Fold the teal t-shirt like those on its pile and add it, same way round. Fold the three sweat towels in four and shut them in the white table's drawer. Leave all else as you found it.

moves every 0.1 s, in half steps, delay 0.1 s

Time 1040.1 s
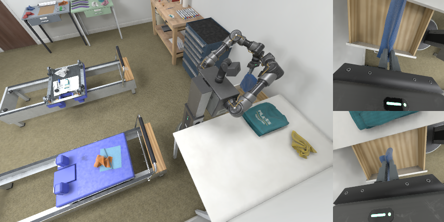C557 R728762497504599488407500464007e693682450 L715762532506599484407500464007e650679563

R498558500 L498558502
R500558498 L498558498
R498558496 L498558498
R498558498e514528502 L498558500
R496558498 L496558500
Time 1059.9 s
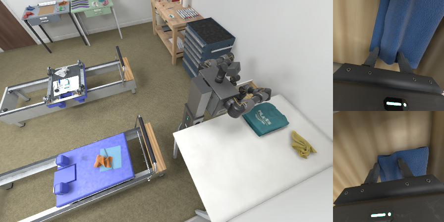C557 R698848485505599489407500462052e711743447 L683849520506599486408500462052e660741575

R506414504 L506412502
R516414506 L514414504500500500497
R526418508e500430496 L524418508
R534420512e498432496 L534422512
R538422514 L540422516
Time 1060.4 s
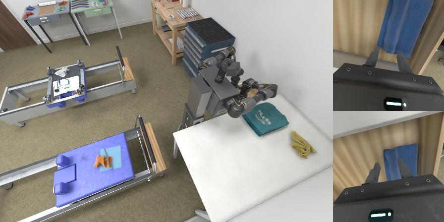C557 R701827487505599489408500461049e713726445 L686827522507599486408501462049e658725578

R542424516500500500497 L542424516500500500497e492440498
R544426516500502500500 L546426516e494440492
R544430516e482436508 L546428516500502500500
R546432518498504500500e478438512 L550432518500504500500
R548434520500504498500e480450512 L552436520500504500500
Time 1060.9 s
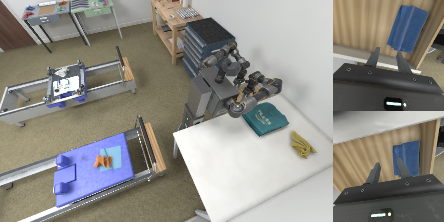C557 R712808491504599489407500462046e711711444 L697808526507599486407501462046e656710577

R542448516 L546448518500504500500
R532466510500502500497 L534464512500502500497
R518482506500502500497 L520482506
L508494502
hold
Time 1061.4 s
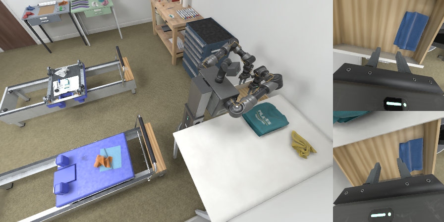C557 R721796494504599489406500465044e708703446 L707796530506599485407501464043e656703574

hold
hold
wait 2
B501500500
B508500500
B522500500
